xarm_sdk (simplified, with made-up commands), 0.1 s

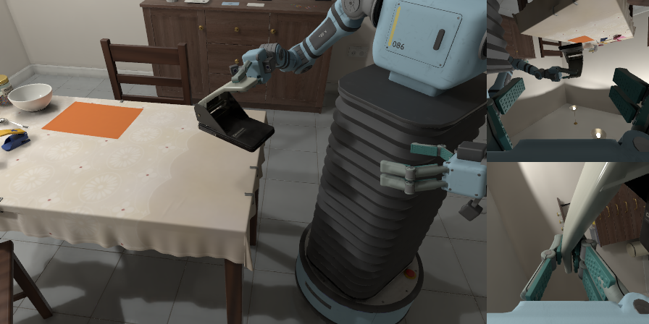R 473 -209 307, 86 50 5, -11 29 -95, 13. L 390 175 275, 15 -94 -30, 99 13 10, 120. Camera 925 398 666, -48 -62 -62, -80 61 1
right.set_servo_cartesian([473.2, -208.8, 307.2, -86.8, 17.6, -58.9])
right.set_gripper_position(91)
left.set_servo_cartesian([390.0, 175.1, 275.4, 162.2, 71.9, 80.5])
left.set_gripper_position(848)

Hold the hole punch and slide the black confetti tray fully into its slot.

right.set_servo_cartesian([488.7, -234.3, 295.3, -85.8, 17.8, -68.7])
right.set_gripper_position(1)
left.set_servo_cartesian([388.9, 175.7, 275.8, 162.0, 71.9, 80.3])
left.set_gripper_position(850)
